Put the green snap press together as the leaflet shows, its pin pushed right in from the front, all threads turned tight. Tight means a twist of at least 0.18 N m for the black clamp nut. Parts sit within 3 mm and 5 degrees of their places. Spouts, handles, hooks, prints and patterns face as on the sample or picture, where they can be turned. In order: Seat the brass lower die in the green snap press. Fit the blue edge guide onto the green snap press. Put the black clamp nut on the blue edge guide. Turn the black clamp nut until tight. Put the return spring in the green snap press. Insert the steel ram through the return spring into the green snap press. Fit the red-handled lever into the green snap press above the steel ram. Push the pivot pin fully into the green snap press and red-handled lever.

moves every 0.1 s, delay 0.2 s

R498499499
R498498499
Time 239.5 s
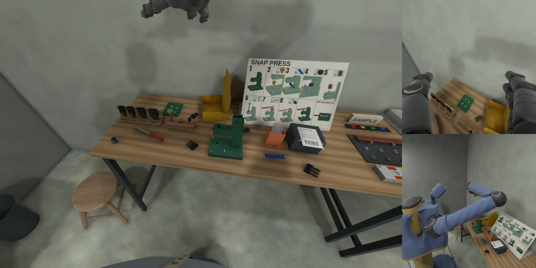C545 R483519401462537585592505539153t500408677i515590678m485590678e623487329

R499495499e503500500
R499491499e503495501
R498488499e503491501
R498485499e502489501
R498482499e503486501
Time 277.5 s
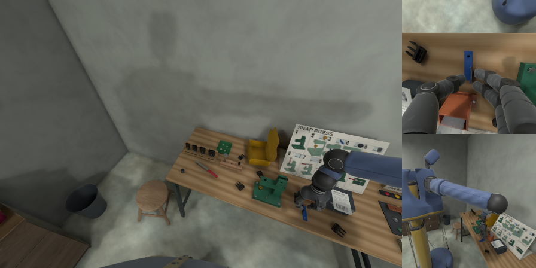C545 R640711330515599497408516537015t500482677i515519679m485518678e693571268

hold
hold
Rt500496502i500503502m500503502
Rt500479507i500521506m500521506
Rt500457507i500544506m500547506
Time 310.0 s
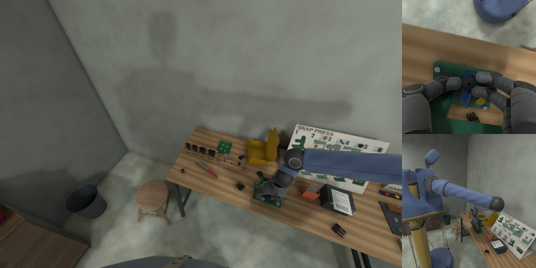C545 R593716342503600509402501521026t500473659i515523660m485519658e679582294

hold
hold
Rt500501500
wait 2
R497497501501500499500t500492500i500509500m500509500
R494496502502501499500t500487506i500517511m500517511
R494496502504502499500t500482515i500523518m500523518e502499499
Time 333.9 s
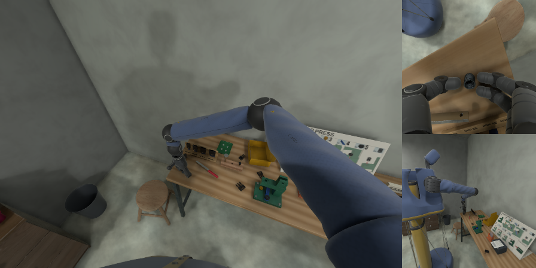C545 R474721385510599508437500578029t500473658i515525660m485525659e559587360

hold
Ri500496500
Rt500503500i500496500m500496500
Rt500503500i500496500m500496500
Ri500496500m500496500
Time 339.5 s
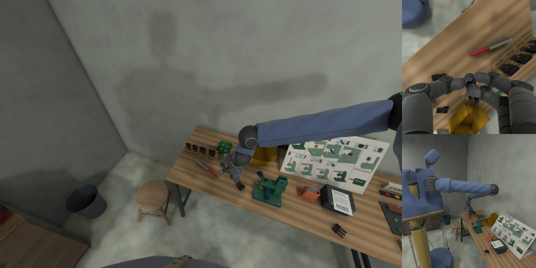C545 R540691368493594534454467583008t500482658i515519660m485506660e648564333

R547490488494503498500e535486465
R547492487492504497500e529486470
R547494487490505496500
R542497489490505496500
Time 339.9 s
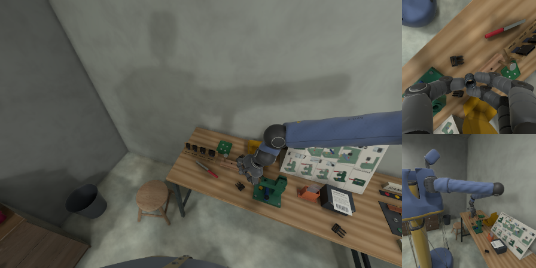C545 R561686363494595530458470586008t500482658i515519660m485506660e665558317

R536500491490505496500
R528503493492505496500e504493494
R520505495494504497500m500501500
R512506497496502498500
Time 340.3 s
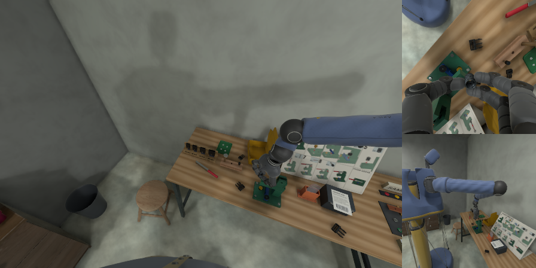C545 R584685357501599515464487592008t500482658i515519660m485505660e673554308

R505505498498501499500
R501505498499501499500
R499503500
R499501500
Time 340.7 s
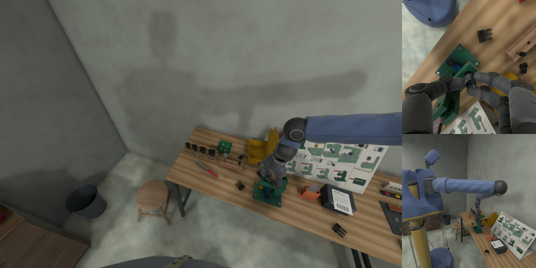C545 R590687355504600508467493594008t500482658i515519660m485506660e673553307

R499500499
hold
hold
hold
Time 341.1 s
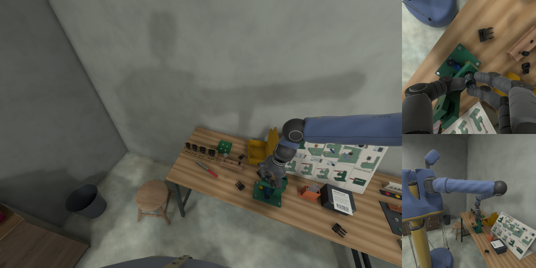C545 R591689355505600508467494594008t500482658i515519660m485506659e673554307

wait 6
R498498500
R497498500
hold
hold
hold
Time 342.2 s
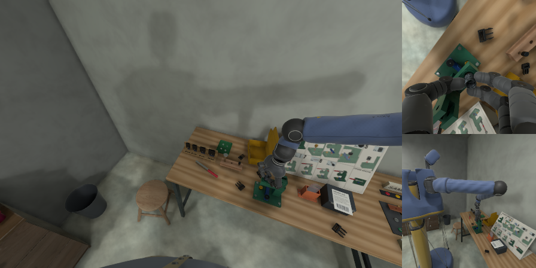C545 R590689356505600508467494594008t500482658i515519660m485506660e672554308

R499499499
R499500499
R498501499
R498502499
R498502499
R499502499
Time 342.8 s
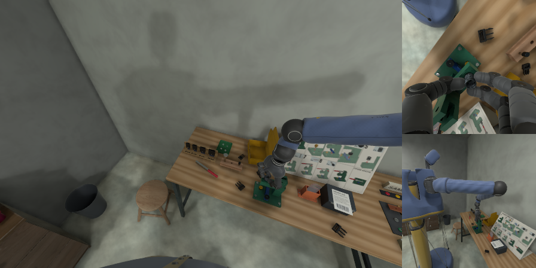C545 R590689356505600508467494594008t500482658i515519660m485506660e672554308

R499501499
R499501499
hold
hold
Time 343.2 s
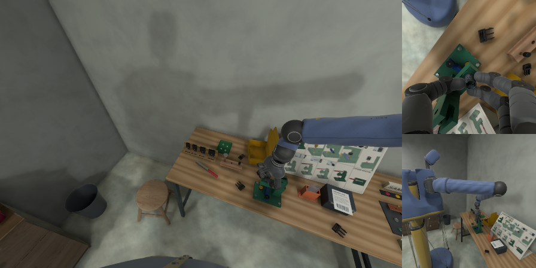C545 R590690356505600508467494594008t500482658i515519660m485506660e672555308

Rt500503499
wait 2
R498500499500500499500
R499499499
R499498499499500498500
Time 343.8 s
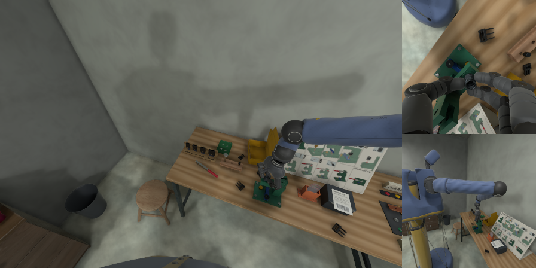C545 R590691356504600508467494594009t500482658i515519659m485506660e672555308

R499497499499500497500
R499498499
R499500499499500499500
hold
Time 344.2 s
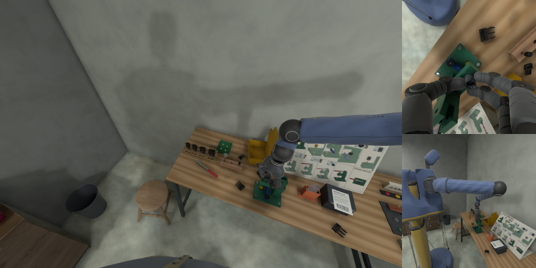C545 R590690355507599507467495594009t500482658i515519659m485506660e671554310

R499500499500500499500
hold
hold
hold
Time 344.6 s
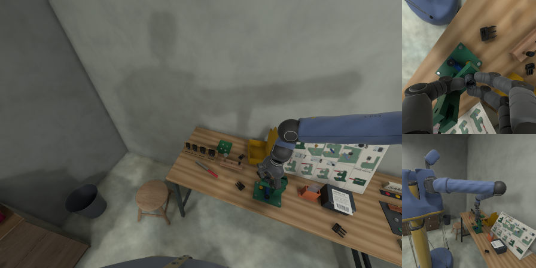C545 R590691355508599506467496594009t500482658i515519659m485506660e670555311

R499498499501500500500
R499498499502500500500
R498498499502500500500
R498498498502500499500
